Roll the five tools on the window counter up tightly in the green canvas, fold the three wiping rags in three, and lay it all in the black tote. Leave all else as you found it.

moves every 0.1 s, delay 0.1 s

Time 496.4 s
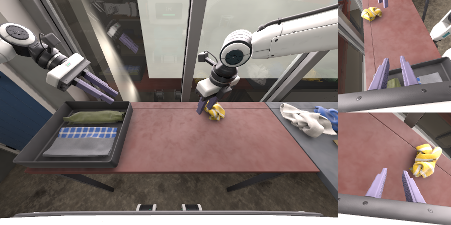C548 R541592331499598520591493541042e600500280 L449575332569572496490504401029e375529265 E500549

R528509503502512502500e525518491 L516493489498496488500
R528510503502512502500e521515490 L516494488498497488500
R527511503503512502500e520515489 L517493488498497487500
R524510503503511502500e519517490 L515493490498496488500
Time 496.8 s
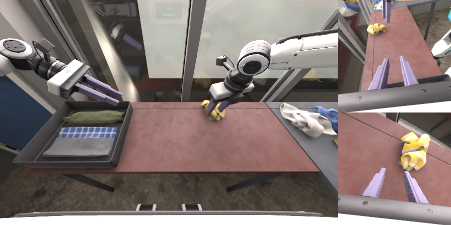C548 R553596332500597524597495524050e611506275 L456572326582558498496502400029e371531260 E500549

R515506502e512513494 L509496494498498493500
R505502501500502500500e503503498
Re500500500
L500500500
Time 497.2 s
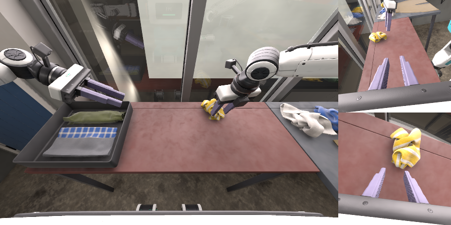C548 R559598333500597526599496516050e616511272 L460570324586550499499500400029e370533257 E500549

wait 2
R500500500
hold
L500501499
hold
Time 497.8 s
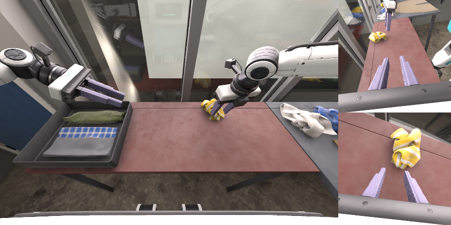C548 R559598333500597526599496516050e616511272 L460570324586550499499500400029e370533257 E500549

hold
hold
R505496498501495500500 L518507505
R509493495502489501495 L536514509500501502500
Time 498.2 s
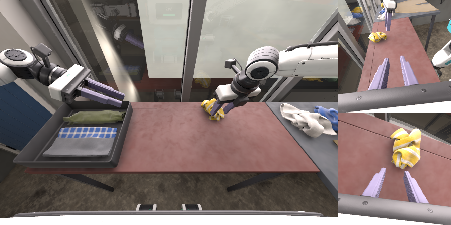C548 R559598333500597526598495517050e616511272 L460571324586550499499500400029e370534257 E500549

R511492494502487501500 L543517510
R511491495501487501500 L541516510501501502495e518499528
R510491494501487500500 L539516510501501503500
R511492494502487500495 L539515510500501503500
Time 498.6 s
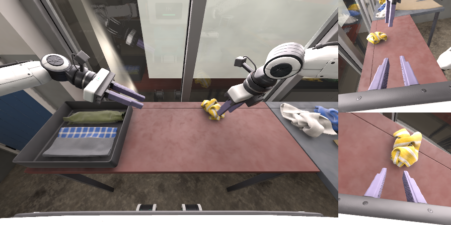C548 R564594331493596528593496535045e623513265 L479578328585553497496500400029e377534268 E500549

R511492495502488501500 L538516509500501502500
R510492495501488501500 L536515509500501502500
R510492494501487500500 L535515508500501502500
R511492494502487500495e509504483 L535515508501501502500e525499522
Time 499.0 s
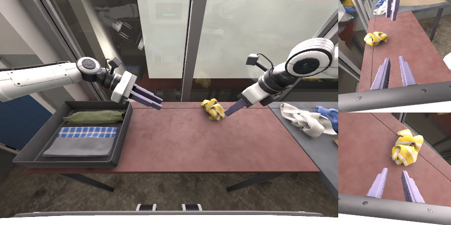C548 R568590328487595529585496553039e629517256 L495585332583556495494500400024e387535280 E500549

R511491494502487501500 L534515507e525499520
R511491494501487501500 L532514506e525505518
R511492495501488500500 L531515506500500500500e525514516
R510492495502488500495 L531514506e526516515
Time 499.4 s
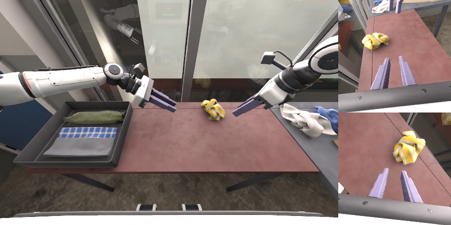C548 R573587325480594528573495568034e633520249 L510592335582557494493500400024e398537289 E500549

R510492494502487501500 L531514506500500500500
R510492495501488501500 L531513506
R506495497501493500500 L530514506500500500500
L529514505
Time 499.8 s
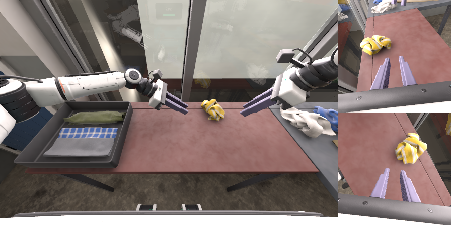C548 R577584323475593526560494580029e635524243 L524599337582557493492500400024e410544295 E500549

R500500500 L528513505
L527513505501501500500e527506507
L527513504
L526512504
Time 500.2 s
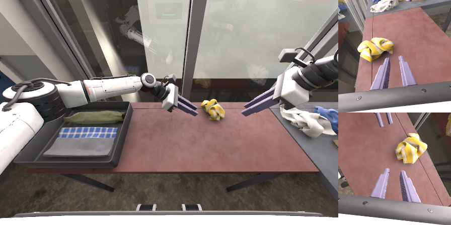C548 R577583323475593526559493580029e635524242 L537604339582557492491500400024e423548299 E500549

L525512503500500500500
L522511503
L514508502
hold
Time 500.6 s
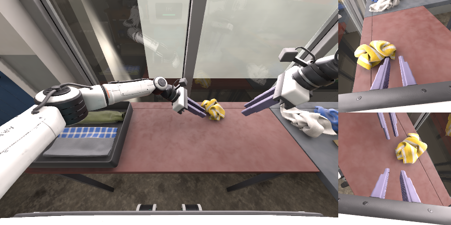C548 R577583323475593526559493580029e635524242 L547609340582557492490500401024e434552300 E500549

hold
hold
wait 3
L500499501
hold
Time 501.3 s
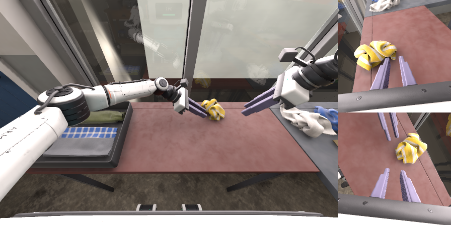C548 R577583323475593526559493580029e635524242 L547609341582557492490500400024e436553300 E500549

hold
hold
L503503501500499500500
L507507502500498499500
L508508502500498498500
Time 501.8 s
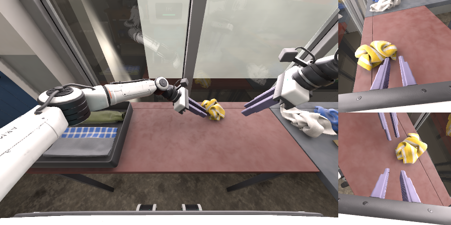C548 R577583323475593526559493580029e635524242 L548609341582557493491500400024e436553300 E500549

L508507503500498498500
L507506503500498499500
L507506501500498499500
L507505501500498499500
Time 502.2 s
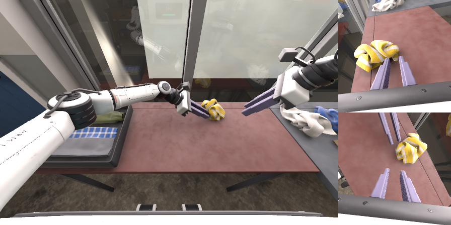C548 R577583323475593526559493580029e635524242 L551613342583555495494500400024e439556299 E500549

L508505500
L508505500
L507505500
L506504500
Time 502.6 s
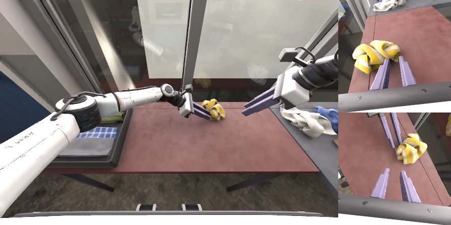C548 R577583323475593526559493580029e635524242 L555615342584554496496500400024e442558298 E500549

L506504500
L505503499e505500500
L503502500e504498501
hold
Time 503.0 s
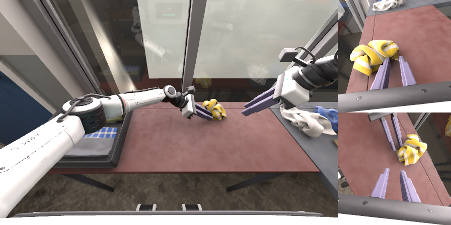C548 R577583323475593526559493580029e635524242 L557617342584555496496500400024e445559298 E500549

hold
hold
L500500499500500500494
hold
hold
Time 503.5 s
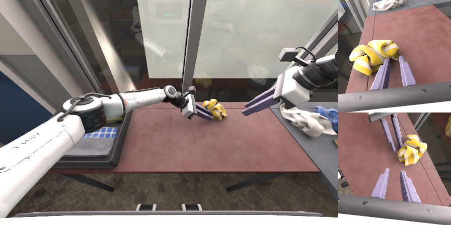C548 R577583323475593526559493580029e635524242 L557617342584554496496500400024e446559298 E500549

hold
hold
hold
L501500500500500500494
hold
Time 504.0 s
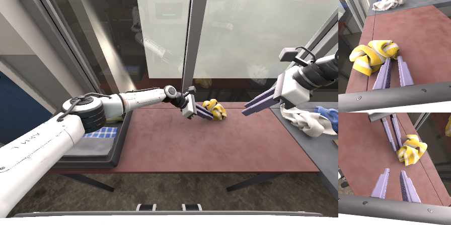C548 R577583323475593526559493580029e635524242 L557617342584555496496500400018e445559298 E500549

hold
hold
L500500499500500500488
hold
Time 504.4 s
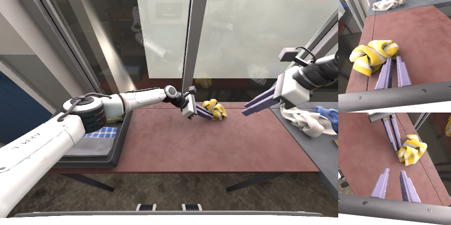C548 R577583323475593526559493580029e635524242 L558617342584554496496500400002e446559298 E500549

hold
L500500500
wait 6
L489492499500500500512
R500500501 L477483499500500500524
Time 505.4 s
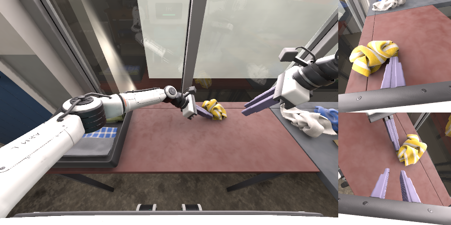C548 R577583323475593526559493580029e635524242 L557616341584555496496500400000e445559298 E500549

L470480499
R500500502 L469480497e464484500
R500500503 L466480496e463484498
R499500504 L462479495500500499500e460486495
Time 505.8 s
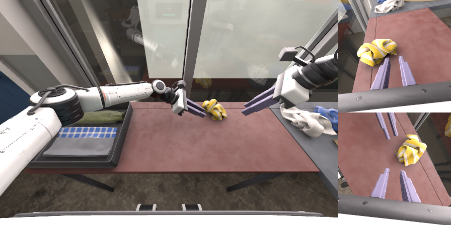C548 R577583324475593526559493580029e635524243 L544608341584555497496500400024e431553299 E500549

R497502510499498497500 L458479493500500498500e457489491
R494504517498497494505 L456480491499500498500e456489487
R489507527497497492500 L454479491499500498500e457489484
R486509535497497492500 L452480490500500499500e456490479
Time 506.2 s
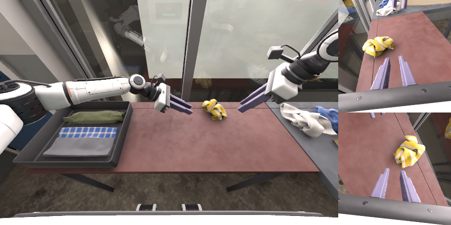C548 R575584329480595523556492582029e632520249 L525599338585553498497500400024e412547296 E500549

R483511540498497492500 L452479489500499499500e459491477
R482512541499497492504 L452480489500500498500e461493474
R483513538499497492500 L453480489500500498500e465495473
R484512532499497493500 L455480490e468493472
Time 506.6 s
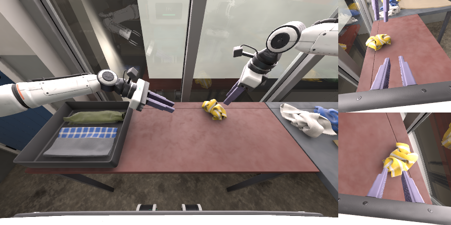C548 R568590347490598519551489585038e618513270 L504590333586551499499501400024e393542285 E500549

R486511525499497494500 L457481491499500499500e473494473
R489511520499498496500 L458483491499500498500e476495473
R490511518499499497500 L459483491500501498500
R491512516498499496500 L460483491500501498500
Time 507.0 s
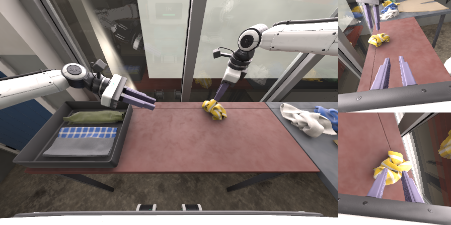C548 R562594357497599515547488587038e605513283 L485581329587549500500500400024e380539273 E500549

R491512515498498496500 L461483492
R491512513499498496500 L461483492499501498504
R492513510499499496500 L462483492500501498500
R493512507499499497500 L465486492500500498500e489494479
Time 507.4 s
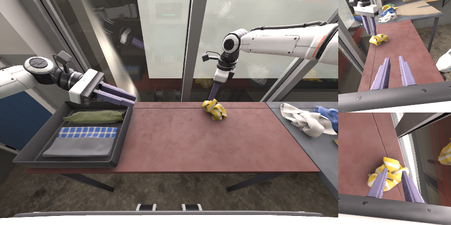C548 R558600363503599512544488589038e594517291 L467573326589546499499500400024e372538262 E500549

R496507504499499498500 L479491495
R499502501
hold
hold
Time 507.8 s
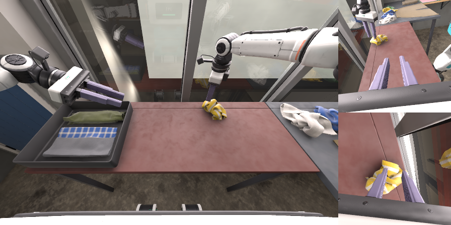C548 R557603365505599511543488590038e589519294 L460570324589545499499500400028e369537255 E500549

hold
hold
R500510502
R499519503
R499522503
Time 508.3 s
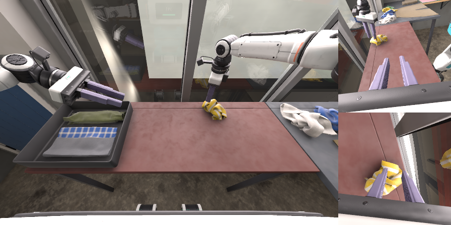C548 R557605365505599511543488590038e589520294 L460570324589545499499500400028e370537256 E500549

R499518503e496507502
R499516502
R500514501
R501513501
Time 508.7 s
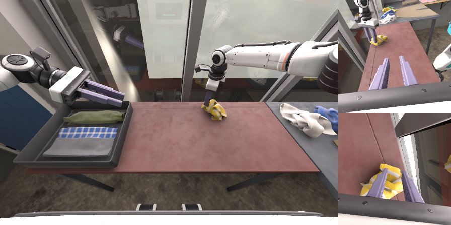C548 R557613366505599511543488590038e587525295 L460571324589545499499500400028e370537256 E500549

R501510502
R500507501
R500505500
R501503500
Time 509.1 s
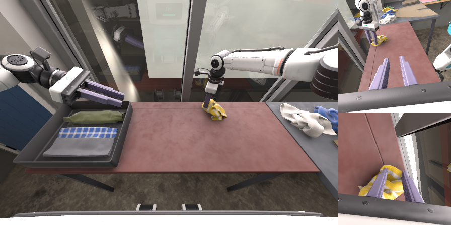C548 R557617367505599511543488590038e586528296 L460571324589545499499500400028e370537256 E500549

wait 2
R500500500500500500493
hold
R500500501500500500493
hold
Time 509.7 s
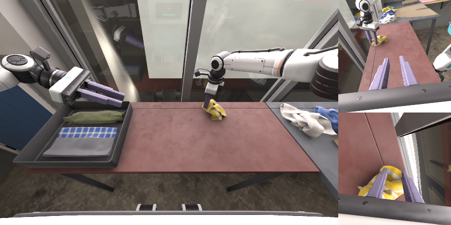C548 R557618367505599511543488590038e587528296 L460571324589545499499500400028e370537256 E500549

hold
hold
R500500500500500500494
hold
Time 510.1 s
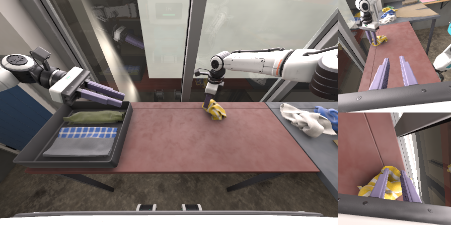C548 R557618367505599511543488590025e586528296 L460571324589545499499500400028e370537256 E500549

hold
hold
R500500500500500500494
hold
hold
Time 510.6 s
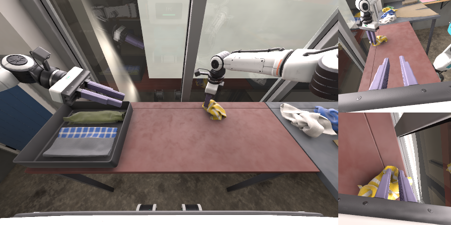C548 R557618367505599511543488590020e586528296 L460571324589545499499500400028e370537256 E500549

hold
R500500500501500500494
hold
R500500500500500500500
hold
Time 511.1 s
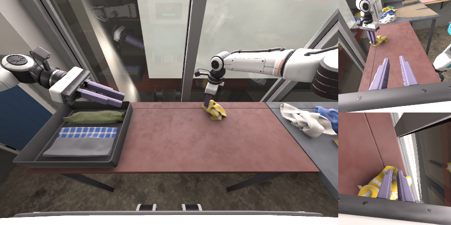C548 R557618367505599511543487589014e587528296 L460571324589545499499500400028e370537256 E500549

R500500500500500500493
R500500500500500500493
hold
R500502500
hold
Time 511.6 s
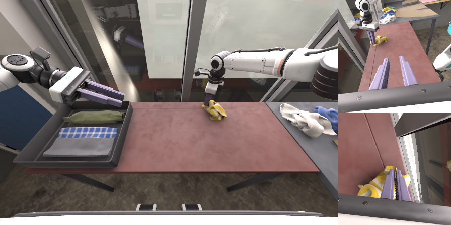C548 R557617367505599511543488589005e587528296 L460571324589545499499500400028e370537256 E500549

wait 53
R500494498
R500486497
R500480496
R499478494e504484496
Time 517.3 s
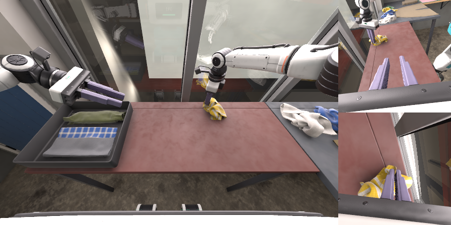C548 R557614366505599511543488590004e588526295 L460571324589545499499500400028e370537256 E500549

R498476494
R499474493
R499470491501498501500
R499467489503497501500
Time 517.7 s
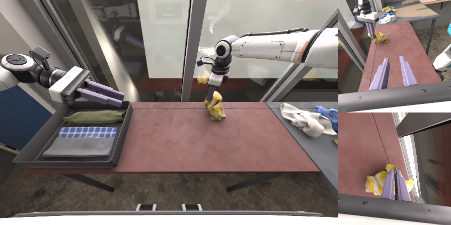C548 R556602363505599512542487590004e590519293 L460570324589545499499500400028e370537256 E500549

R499463486504496501500e517476484
R499459485504496501500e517475482
R499457484504496501500e516478482
R498458483504496501500e515480481
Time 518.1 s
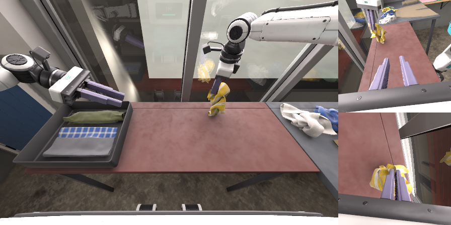C548 R556585357503598519537482591004e598509286 L460571324589545499499500400028e370537256 E500549

R498459482503496501500e514482481
R498460482503496501500e512484482
R497462482502495500500e508485484
R496464483502495499500e505486486
